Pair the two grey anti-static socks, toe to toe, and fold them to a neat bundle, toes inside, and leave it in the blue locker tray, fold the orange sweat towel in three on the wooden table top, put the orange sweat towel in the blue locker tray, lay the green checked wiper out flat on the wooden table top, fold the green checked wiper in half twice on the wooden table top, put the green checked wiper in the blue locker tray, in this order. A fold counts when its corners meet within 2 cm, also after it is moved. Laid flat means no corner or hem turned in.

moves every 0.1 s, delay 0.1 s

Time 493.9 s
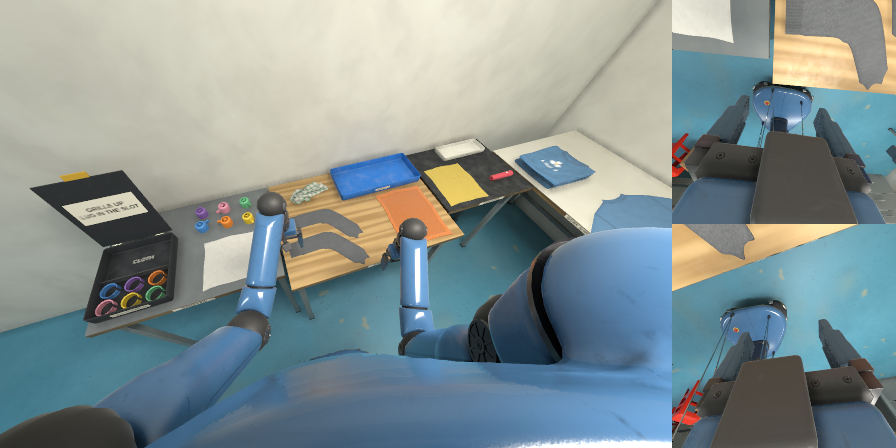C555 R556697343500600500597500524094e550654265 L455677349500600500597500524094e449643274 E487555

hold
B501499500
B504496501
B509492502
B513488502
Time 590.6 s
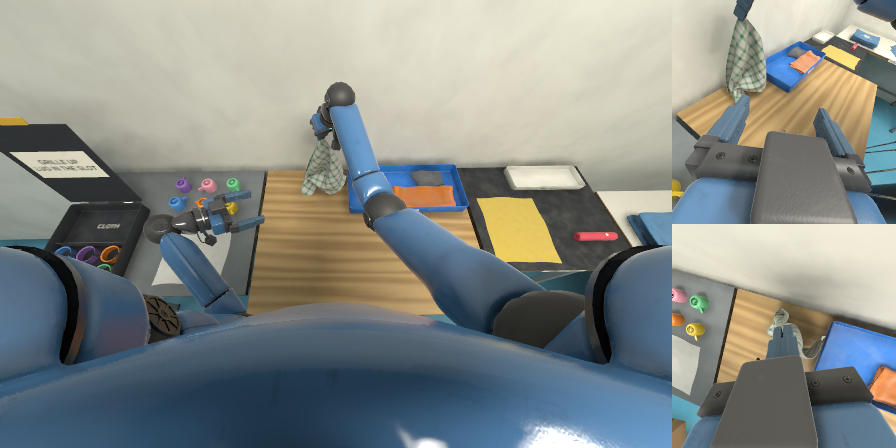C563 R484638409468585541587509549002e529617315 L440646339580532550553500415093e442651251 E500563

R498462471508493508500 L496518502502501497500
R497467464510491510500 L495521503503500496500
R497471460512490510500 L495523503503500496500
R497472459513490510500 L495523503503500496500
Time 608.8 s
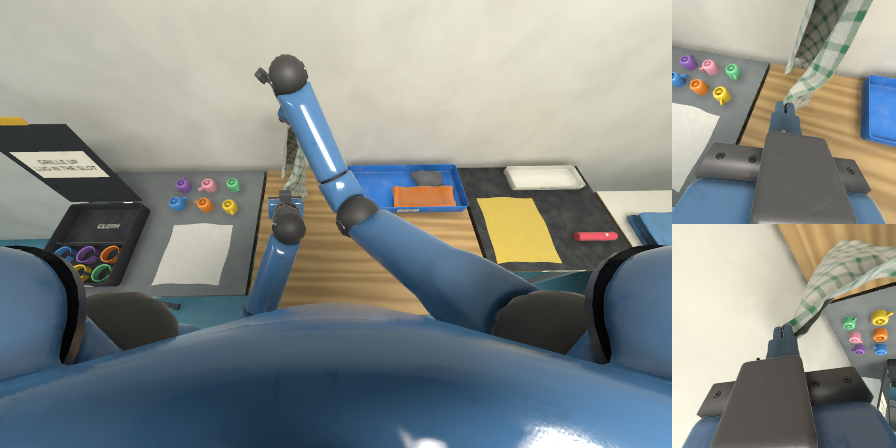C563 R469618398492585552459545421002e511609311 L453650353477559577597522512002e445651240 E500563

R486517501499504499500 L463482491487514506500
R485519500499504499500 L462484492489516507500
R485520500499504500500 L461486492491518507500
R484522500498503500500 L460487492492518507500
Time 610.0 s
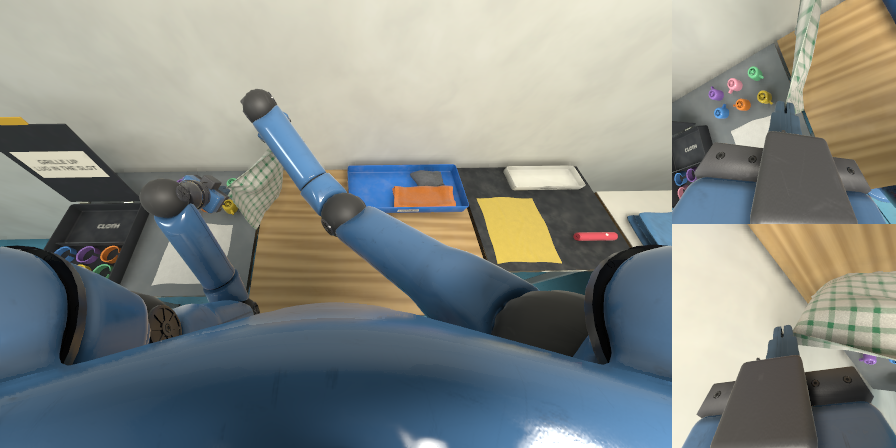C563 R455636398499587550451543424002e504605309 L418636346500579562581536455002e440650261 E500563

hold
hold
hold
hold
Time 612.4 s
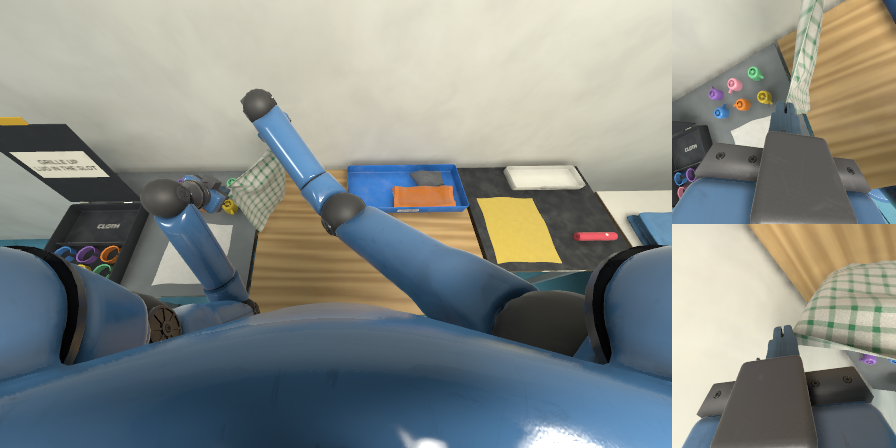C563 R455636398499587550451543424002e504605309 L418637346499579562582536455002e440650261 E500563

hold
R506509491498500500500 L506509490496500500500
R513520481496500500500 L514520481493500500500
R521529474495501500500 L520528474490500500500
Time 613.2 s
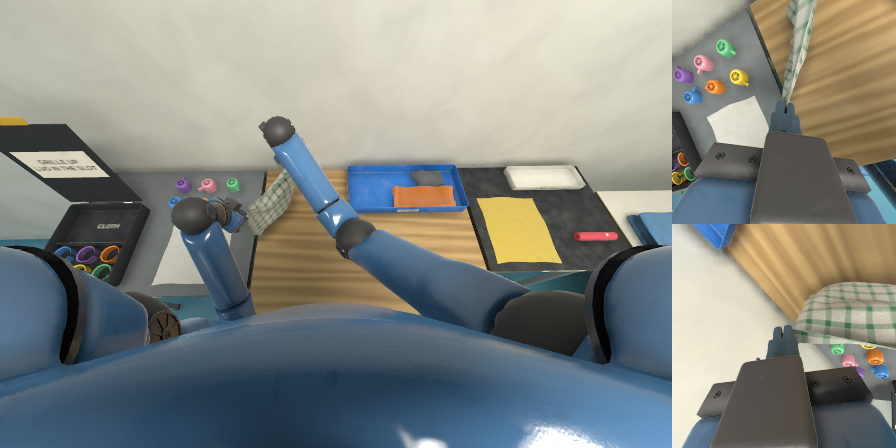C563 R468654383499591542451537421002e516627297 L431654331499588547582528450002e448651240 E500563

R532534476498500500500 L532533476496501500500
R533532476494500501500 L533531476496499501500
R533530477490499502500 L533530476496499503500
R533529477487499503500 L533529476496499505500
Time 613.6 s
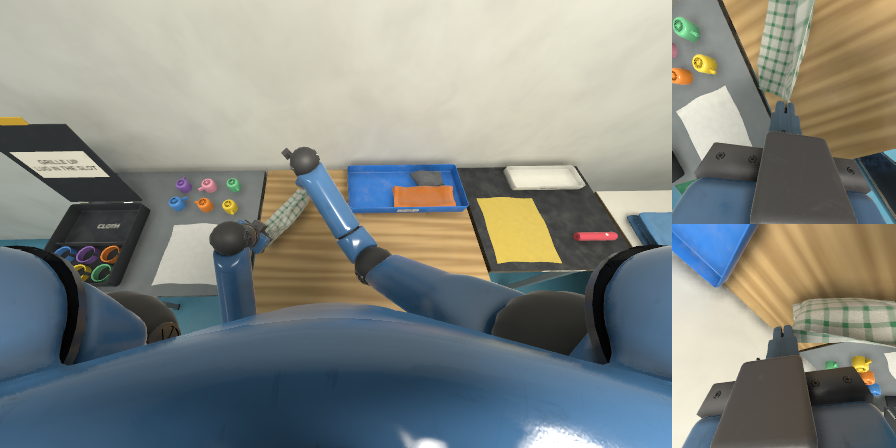C563 R482668373498593537451531419002e528638288 L445668321497591542582526449002e445648222 E500563

R532528476484499503500 L533527477495498505500
R532526476483499503500 L533526477495498505500
R533526476483499504500 L533526477495499506500
R532526477484499504500 L533526477495499506500
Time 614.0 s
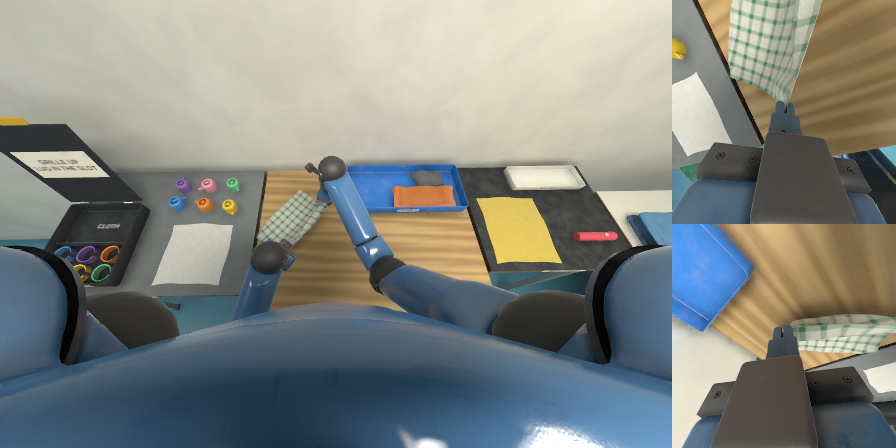C563 R497680363493599514451509413002e537642284 L460681310488593535581530449002e433647221 E500563

R531526478484499504500 L532526478495498505500
R528525480486499503500 L528525480495499503500
R525524482488499503500 L525524482495500501500
R522523483489500502500 L523523483494500501500
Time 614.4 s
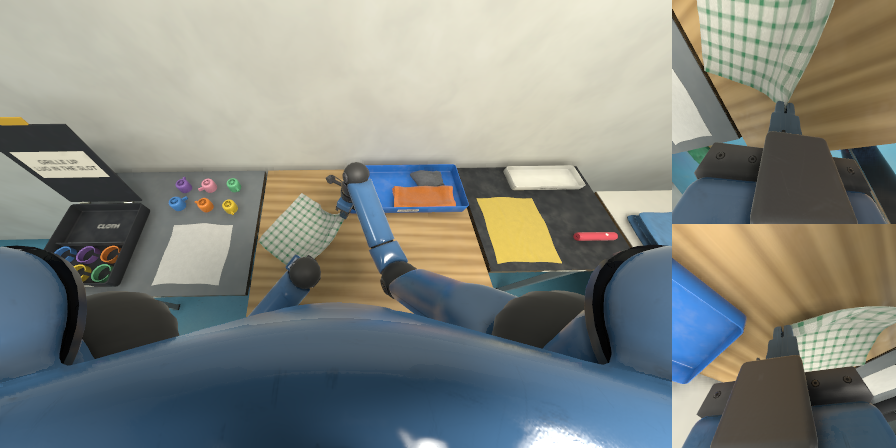C563 R510692353487599492453487413002e543644283 L473692301480594529579532448002e428648229 E500563

R521523484489500502500 L523523484494500501500
R522524484489500502500 L523524484494500500500
R522523485490500503500 L522524484495500501500
R520520486491499503500 L520521486495500501500
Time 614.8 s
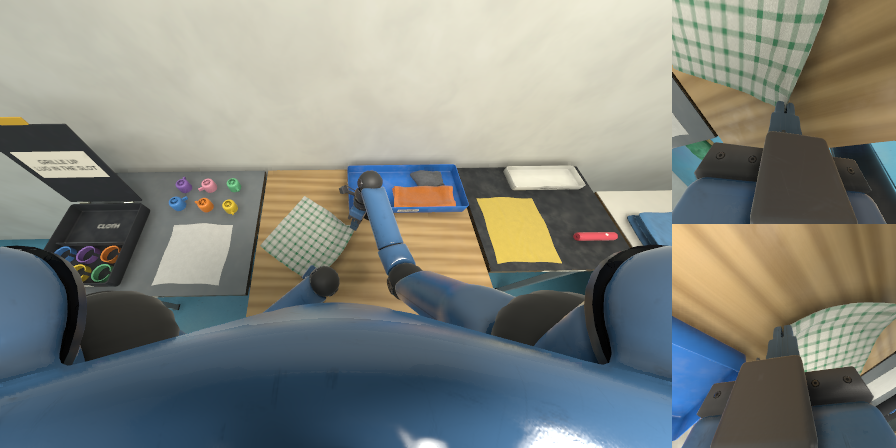C563 R520702346484596476453471416002e547644282 L483703294478595521579529446002e432650236 E500563

R516517488492499502522 L516517488496500500522
R509510493 L509509493
hold
L500500500
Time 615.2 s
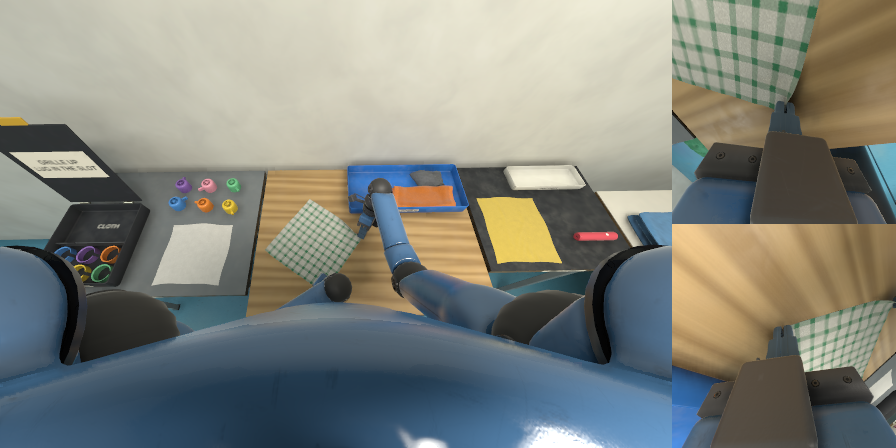C563 R525709342481593467455462419002e548644283 L488709290478596517579528445002e433650238 E500563

L500500500499500500500
hold
hold
hold
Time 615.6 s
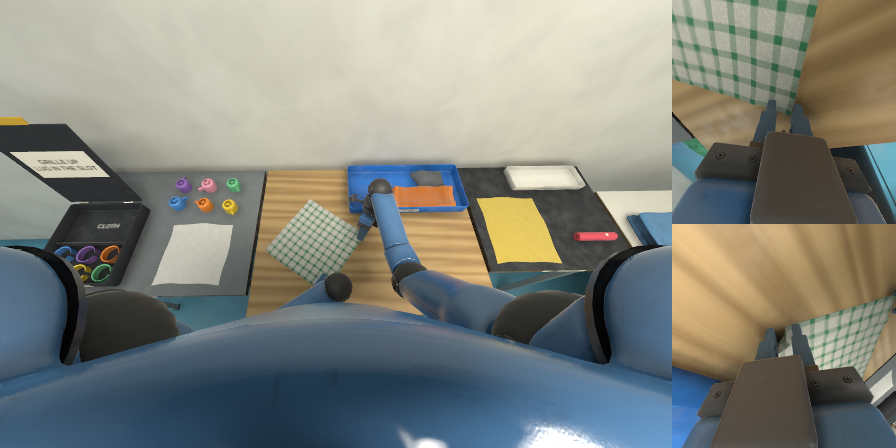C563 R525708342482593467455462419024e549644283 L489709290478596516579527445024e434650238 E500563

hold
R502489505508500495500 L504488497497501495500
R505479509515499491503 L508479494494501491503
R505480505515493493500 L506480494495500492500
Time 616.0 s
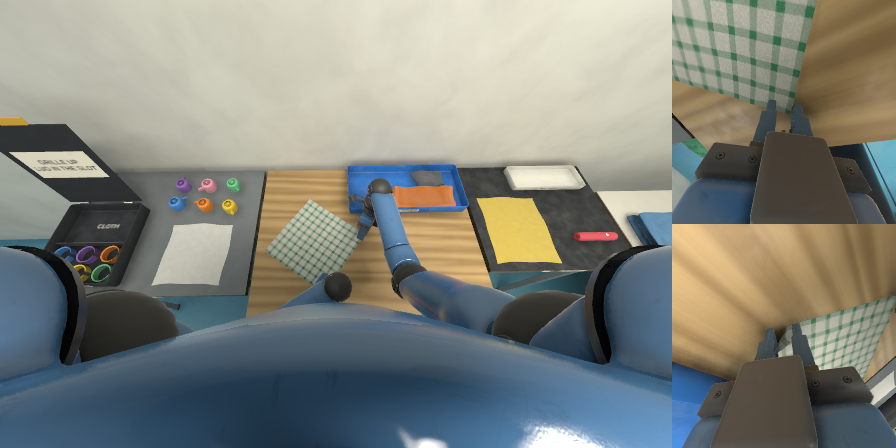C563 R526705344486596475454471416024e548646278 L490705289483598513580522444024e433650237 E500563

R504486502512485497500 L504487496496500495500
R502492500508475501500 L502493498
R501497500504468504500 L501497500
R501499500503465505500 L500498500
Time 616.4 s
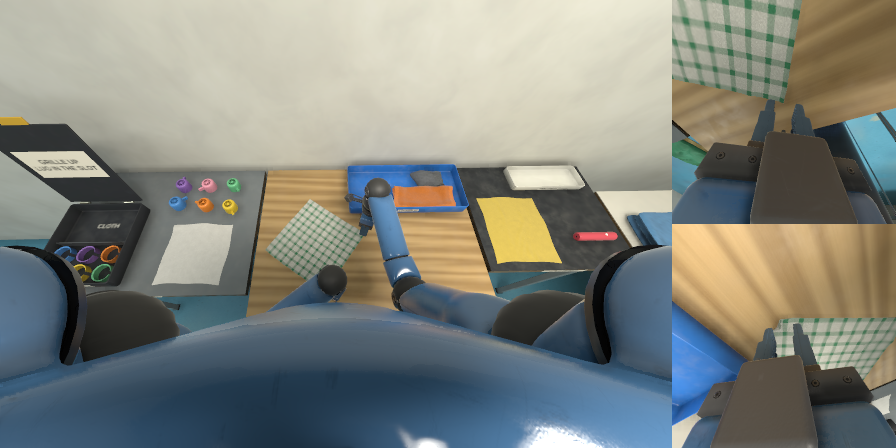C563 R527700345493599488479487403027e549647274 L492700288489599508581514443027e433650237 E500563

R500499499503465505500
R500498497503465505500 L500499500
R500498497503465505500 L500499500
R501499498502466505500 L499499500
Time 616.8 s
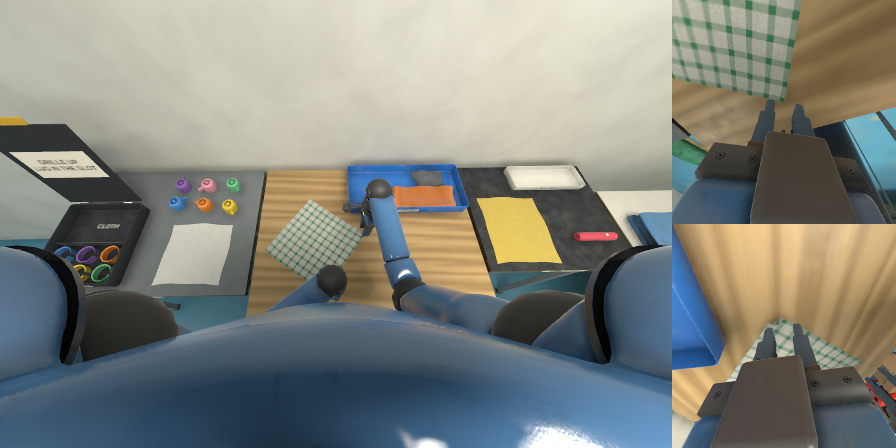C563 R527699344492599489533492406027e549648273 L492700288489599508581514443027e433650237 E500563

R501499498502466505500 L499499500
R500499498503465505500 L500499500
R500499497503465505500 L500499500
R500499497503465505500
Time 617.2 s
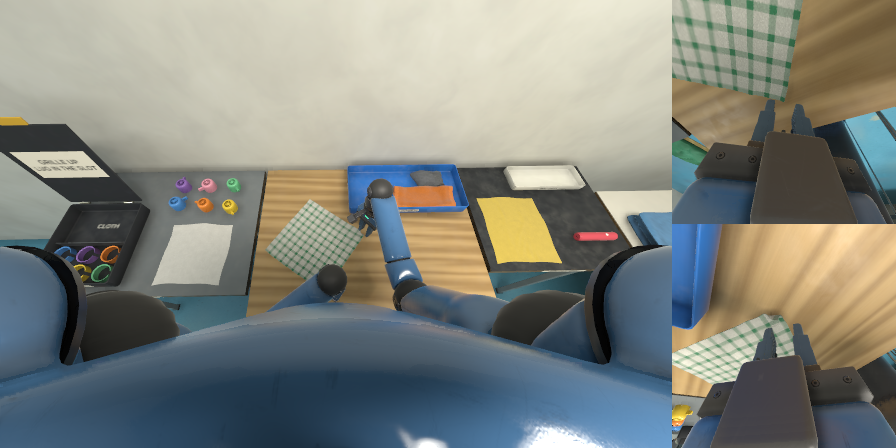C563 R528699343490599488577499436027e549648272 L491700288489599508581514443027e433650237 E500563

R500499497503465504500 L499499500
R500499497503465504500
R500499498503465505500 L500499500
R501499498502465505500 L500499500
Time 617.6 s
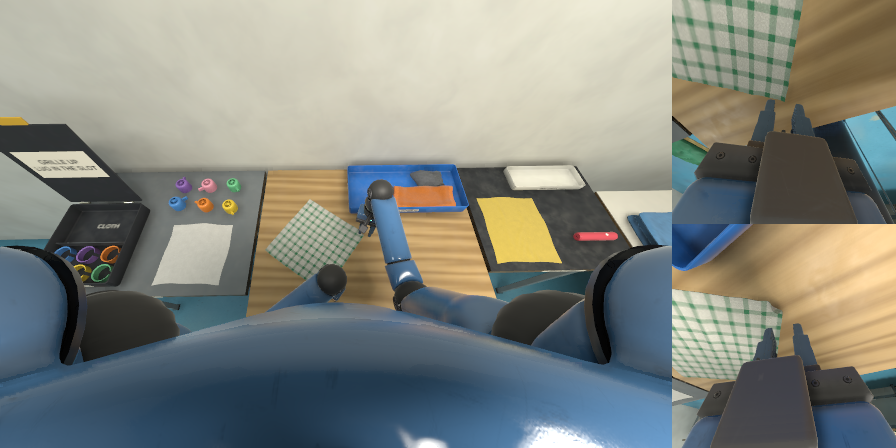C563 R528699342490599487598507484027e549648272 L491699288489599508581514443027e433650237 E500563

R501499498502465505500 L500499500
R501499498503465505500
R501499498503465504500 L500499499
R501500498503465503500 L500499499500500499500
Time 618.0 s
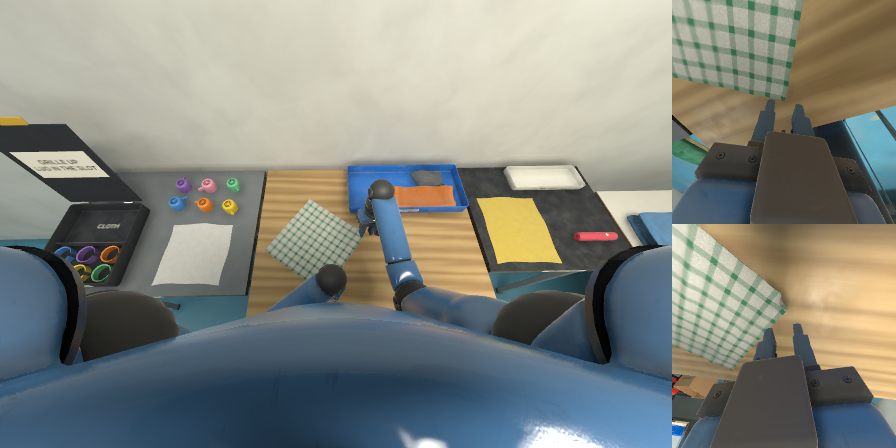C563 R528698341490598486594514531027e549648272 L491699288489599508581514443027e433650237 E500563

R501500498504465502500 L500500499499500499500
R501500498504465501500 L501500499499500499500
R502500499504465501500 L501500499499500498500
R502500499504465502500 L501500499499500498500
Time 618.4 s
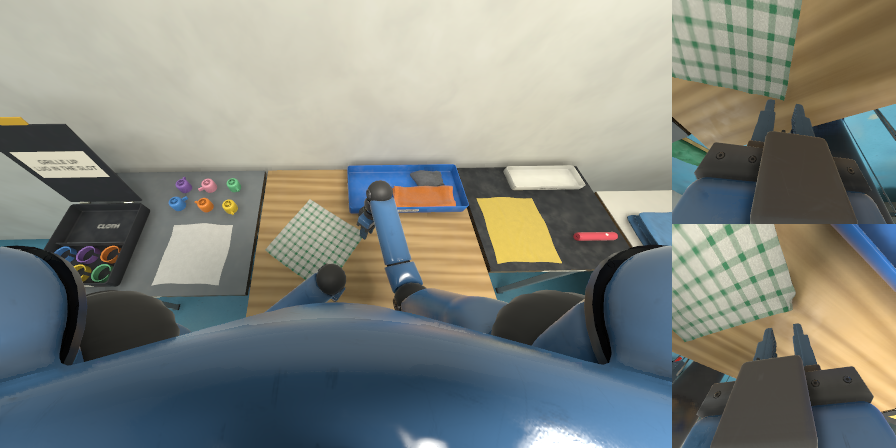C563 R529698340495599487559513579027e549649270 L491699288491599507581512443027e433650236 E500563

R501500499504465502500 L501500499499500498500
R501500499503465501500 L501500500499500498500
R501500499503465501500 L501500499499500499500
R501500499504465502500 L501500499498500499500
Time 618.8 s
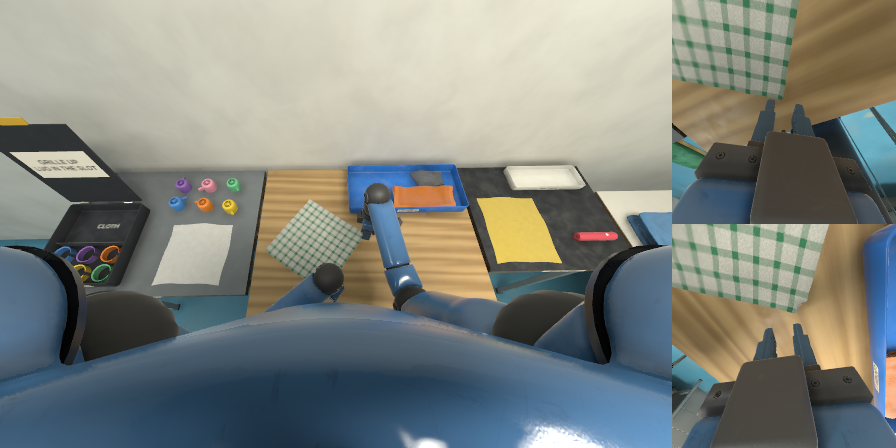C563 R529698340498599490516510598027e549649269 L492699288493600506581509442027e433650236 E500563

R501500500504465502500 L502500499498500498500
R502501499504465502500
R501501499504465502500 L501500499499500499500
R501500500504466501500 L501500499499500498500
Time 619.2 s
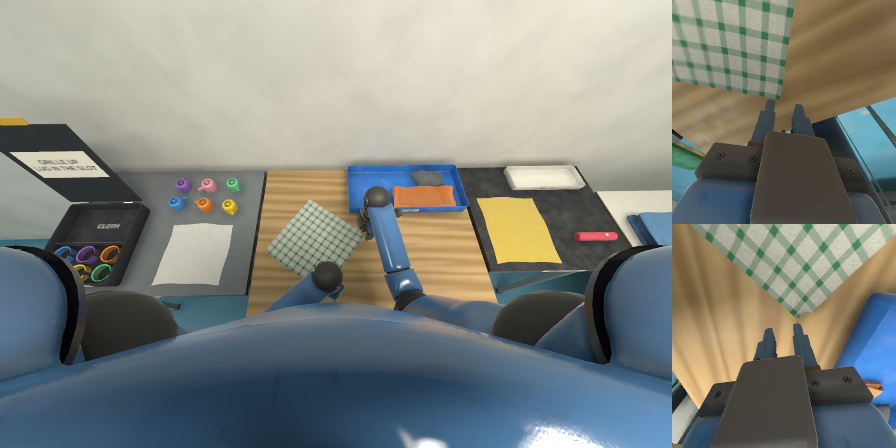C563 R530699340499600495463504593027e550650266 L492699287495600504581506442027e433650235 E500563

R501500499504467501500 L501500499499500498500
R500500499503472501500
R500500500502480501500
R500500500501490501500
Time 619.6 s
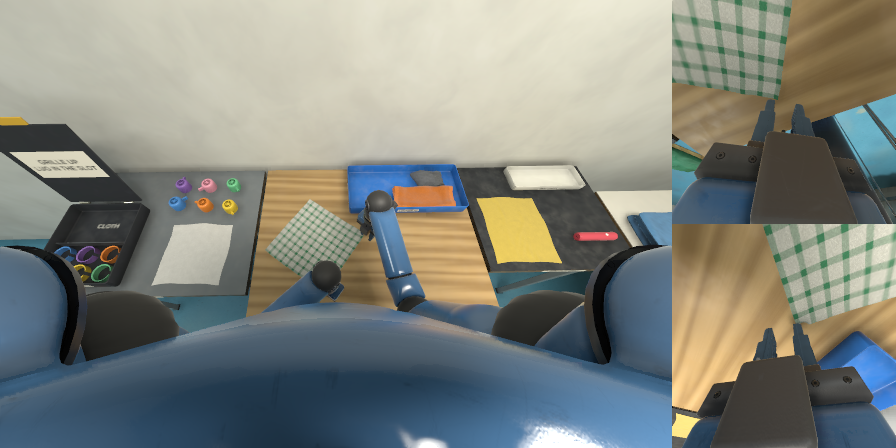C563 R530699340498600500424499565027e551650263 L493699287498600502582503442027e433650235 E500563

R501500500500497500500 L501500500
hold
R500500500 L500500500500500499500
hold
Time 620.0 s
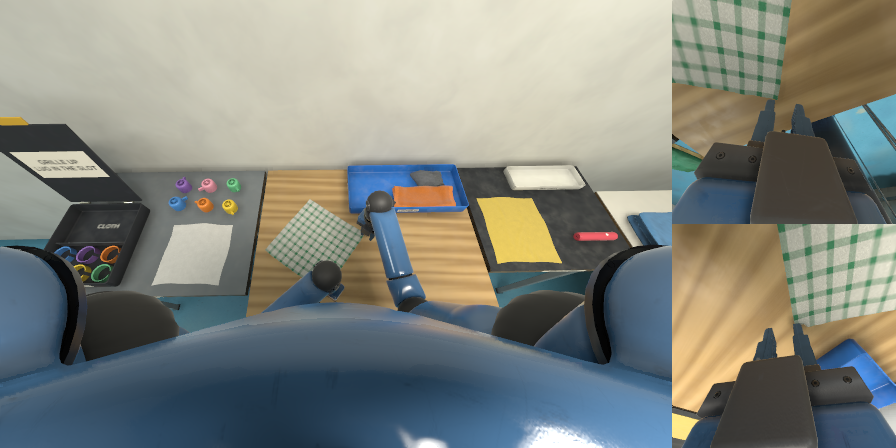C563 R530699340498600501418498558027e551650262 L493699287498600502582503442027e433650235 E500563

hold
R496502503500492499473
R492505506500482499500
R488508509499475498500
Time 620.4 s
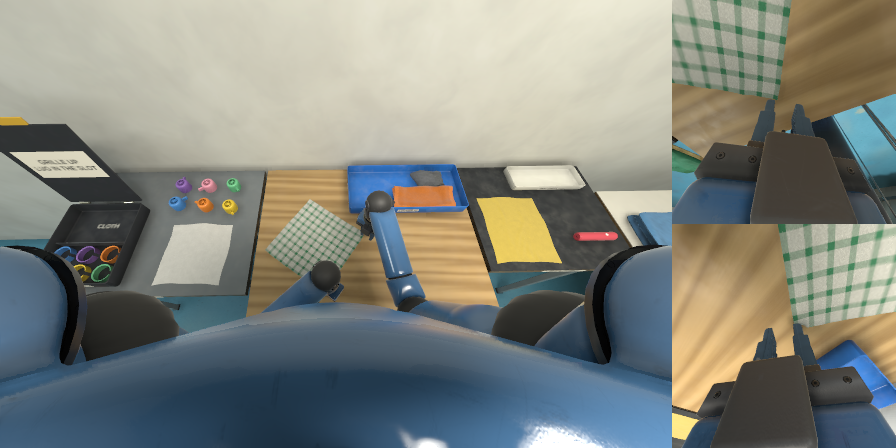C563 R529700341499600501414499550027e550650264 L493699287498600502582503442027e433650235 E500563

R486509511499471497500
R486509511499470497500
R488509509500472498500
R492510507500480498500
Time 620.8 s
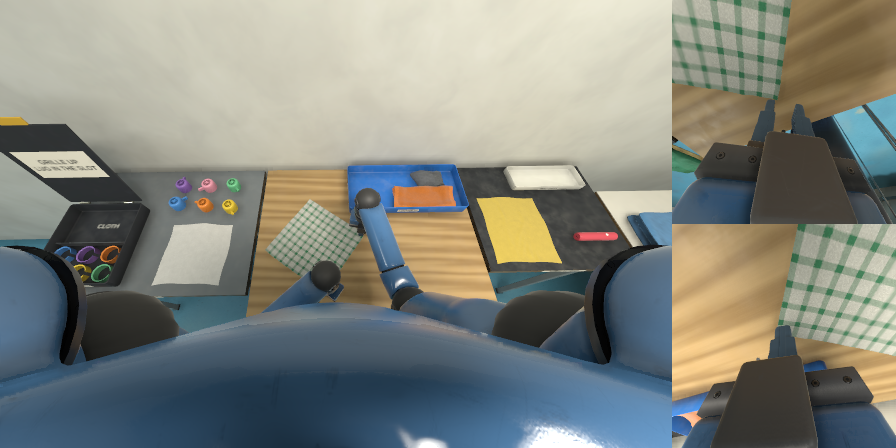C563 R523704345503600499400503509000e547648270 L493699287498600502582503442027e433650235 E500563

R495513504500489499500
R499515502500495500500
R502516500500498500538
R504510500
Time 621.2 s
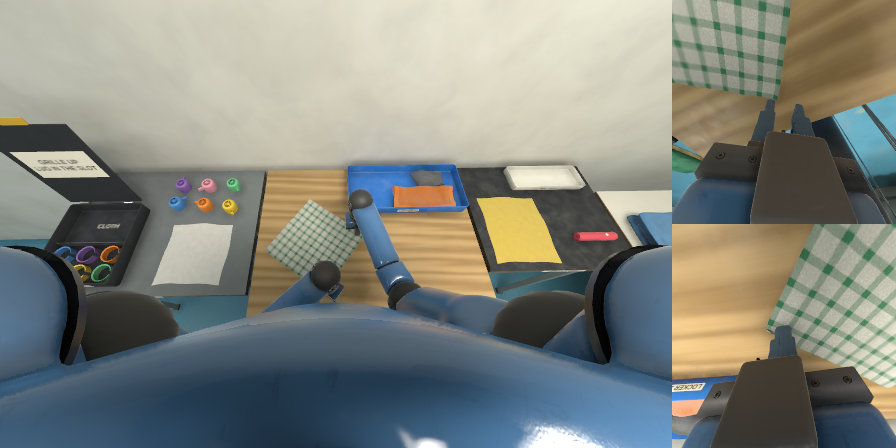C563 R522710346505600499400504493000e546648272 L493699287498600502582503442027e433650235 E500563

R506503500
R508501500
R508501500
R507501500 L500500500
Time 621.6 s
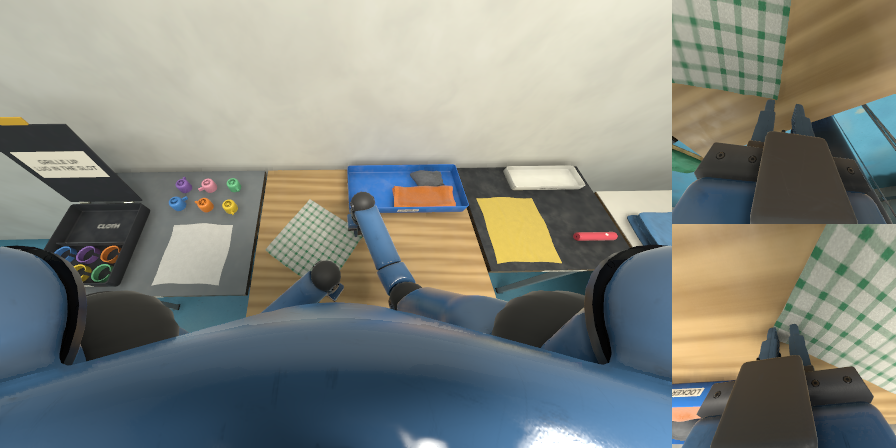C563 R524711347504600500400504493032e547648271 L493699287498600502582503442027e433650235 E500563

R506501500
R505501500
hold
hold
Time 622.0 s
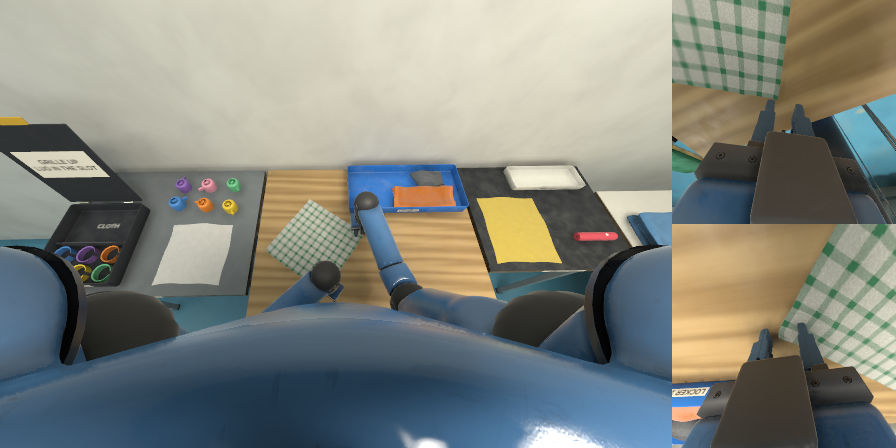C563 R527711347504600500400504493038e547648271 L493699287498600502582503442027e433650235 E500563

hold
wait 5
R501487498500501500488
R501474498500503500500 L499501501
R501477498500515501500 L497501502
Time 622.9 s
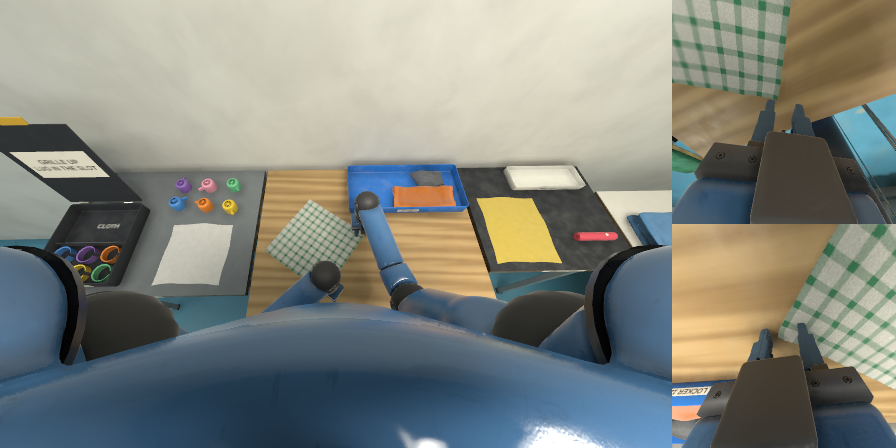C563 R527707347504600500400504494038e548648270 L493699287498600502582503442027e433650235 E500563

R501487496500528503500 L496501502500499500500
R501492495501533503500 L496502502
R502494495501532503500 L496503503500499500500
R502495496501527503500 L497502503
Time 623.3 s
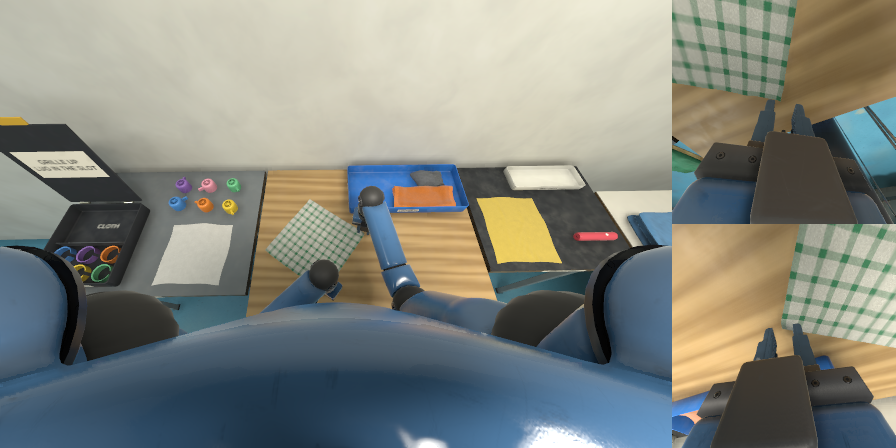C563 R527702345501600500404501528026e548649269 L491700288498600502582503443027e432650234 E500563

R502497497500520502500 L497501502
R501499499500511501500
R500499500
hold
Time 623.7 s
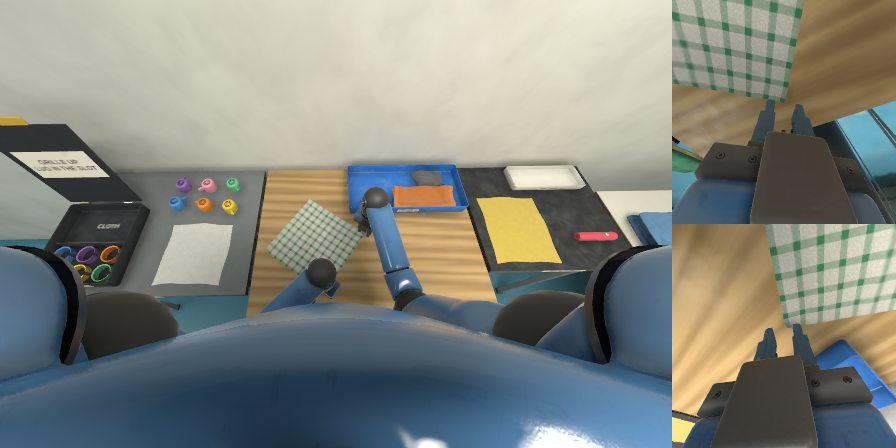C563 R528700344497600501418497557026e549649266 L490701289498600502582503443027e432650233 E500563

hold
R497502501500491499474
R494504502499482498500
R492506504499476497500
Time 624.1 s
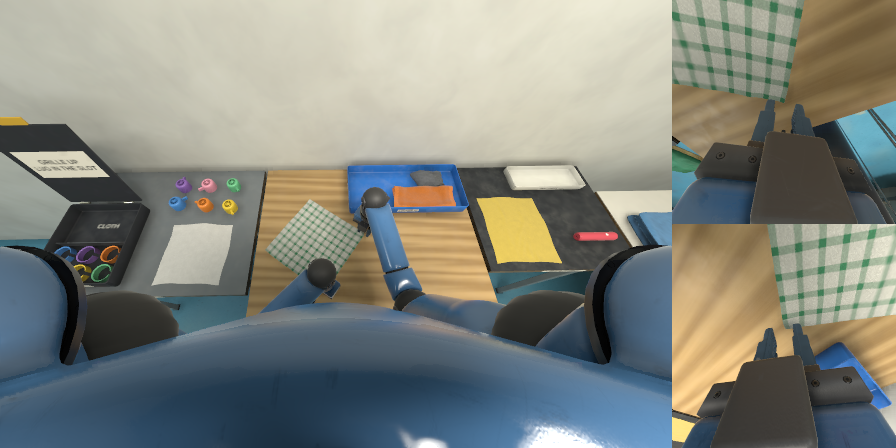C563 R526701345499600500411499545026e549649268 L490701289498600502582503443027e432650233 E500563

R491507504499472497500
R491507504499471498500
R493508504500473498500
R495509503500480498500
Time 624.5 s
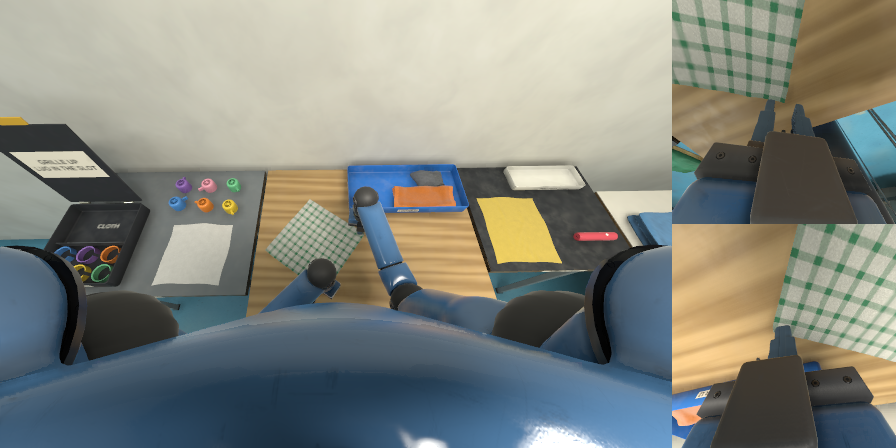C563 R523705346503600499400503504000e547648271 L490701289498600502582503443027e433650233 E500563

R497511502500489499500
R500514501500495500500
R502516500500499500520
R504510500
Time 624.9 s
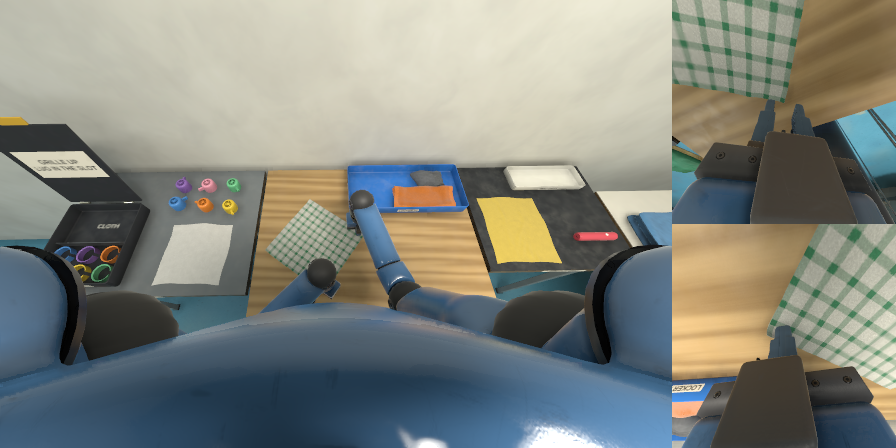C563 R522710347504600500400504493000e546648272 L490701289498600502582503443027e433650233 E500563

R505503500
R506501499
R505501500
R503501500
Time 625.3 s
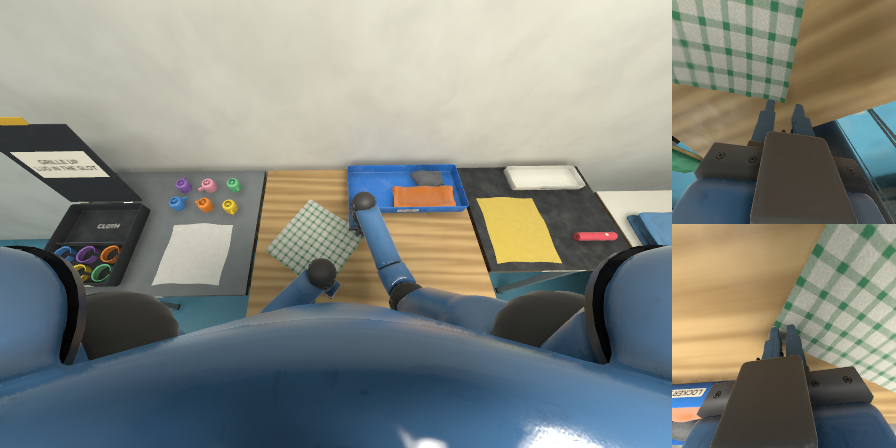C563 R525711347504600500400504493020e547648271 L490701289498600502582503443027e432650234 E500563

hold
hold
hold
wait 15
R501487499500500500506
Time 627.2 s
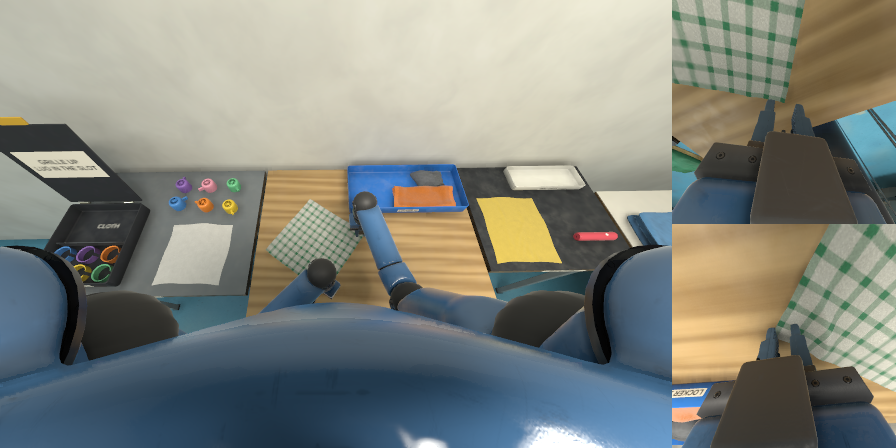C563 R525711347504600500400504493020e547648271 L490701289498600502582503443027e433650233 E500563

R502474498500502500500
R503477498500515501500
R504487496500528502500
R504492495501533503500
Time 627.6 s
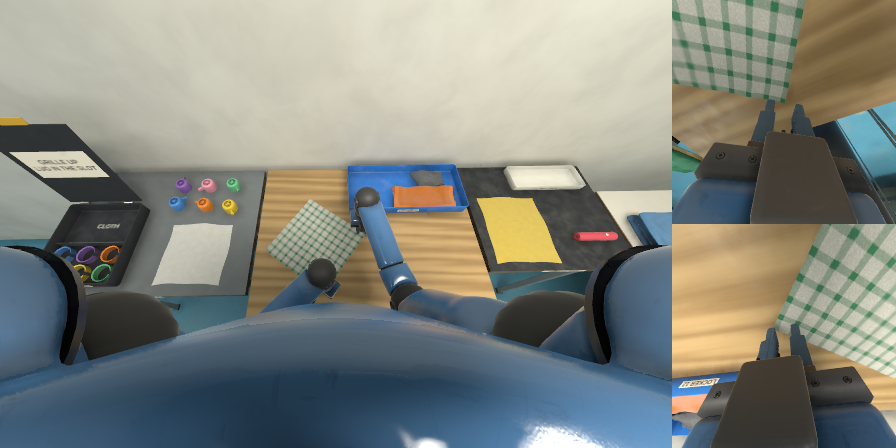C563 R526703346503600500400503509025e548649270 L490701289498600502582503443027e433650233 E500563

R504494495501533503500
R504495496501527503500
R503496497501520502500
R501499498500511501500
